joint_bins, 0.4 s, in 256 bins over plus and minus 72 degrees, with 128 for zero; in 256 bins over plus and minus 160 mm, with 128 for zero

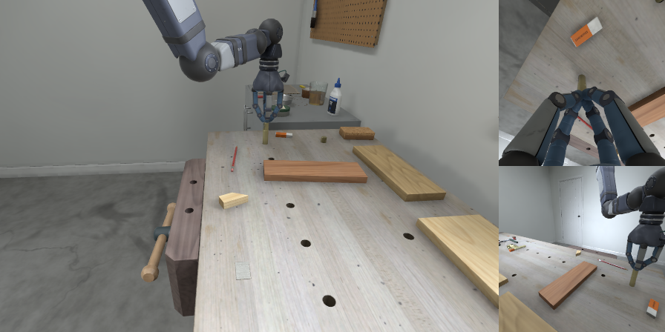R joints -44 21 89 0 -110 135, 297 290 95, 0 0 -100, -1 -100 0, 0, tips 0 -7 148, 10 0 148, 1 8 148, -9 1 149. Torso joints 624. Base. Camera 185 -559 366, 6 88 -47, 100 -6 2

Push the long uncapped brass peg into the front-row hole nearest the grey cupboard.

128 127 119 128 138 128 0 128 128 128 128 128 128 128 128 128 128 128 128 128 128 128 128
